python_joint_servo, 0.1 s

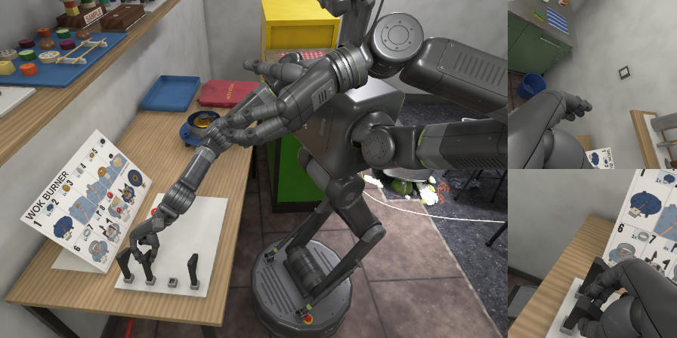R joints 56 4 -64 65 13 -70 96, 621 27 114, 20 33 -92, 86 -52 0, 12, tips 15 31 125, 24 59 126, 6 59 126, -10 40 66, -22 39 60. L joints 17 125 31 125 -80 50 -28, 381 218 683, 68 -72 -16, -63 -68 37, 96, tips 15 12 123, 21 -106 124, 4 -106 125, -13 -107 122, -28 -104 102. Torso joints 381. Base. Camera 527 593 901, -30 -67 -68, -91 42 -1
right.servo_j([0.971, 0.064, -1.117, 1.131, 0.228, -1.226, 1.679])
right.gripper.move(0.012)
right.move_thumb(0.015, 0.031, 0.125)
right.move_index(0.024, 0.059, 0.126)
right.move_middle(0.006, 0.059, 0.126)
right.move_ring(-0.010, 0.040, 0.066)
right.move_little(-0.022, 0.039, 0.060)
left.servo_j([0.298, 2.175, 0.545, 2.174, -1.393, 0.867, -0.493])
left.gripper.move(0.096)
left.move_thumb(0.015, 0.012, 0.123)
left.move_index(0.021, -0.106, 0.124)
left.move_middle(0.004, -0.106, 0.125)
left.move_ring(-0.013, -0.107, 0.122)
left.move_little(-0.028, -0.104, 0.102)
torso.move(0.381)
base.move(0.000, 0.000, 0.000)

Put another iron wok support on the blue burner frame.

right.gripper.move(0.000)
right.move_thumb(0.015, 0.036, 0.124)
right.move_index(0.024, 0.055, 0.125)
right.move_middle(0.006, 0.055, 0.126)
right.move_ring(-0.010, 0.040, 0.065)
right.move_little(-0.021, 0.039, 0.059)
